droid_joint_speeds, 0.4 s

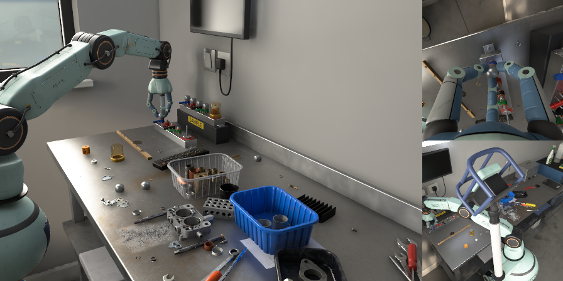R joints -31 53 41 -5 77 77, 566 351 61, 1 1 -100, 71 -71 0, 18, tips 0 -17 146, 15 7 146, -15 8 146. Torso joints 237. Base. Camera -55 -1033 488, 49 80 -34, 85 -52 1

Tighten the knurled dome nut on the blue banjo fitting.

[0.00, 0.00, 0.00, 0.01, 0.01, 2.24, 0.98, 0.000, 0.000, 0.000, 0.000, 0.000, 0.000, 0.000, 0.000, 0.000, 0.000, 0.000, 0.000, 0.000]
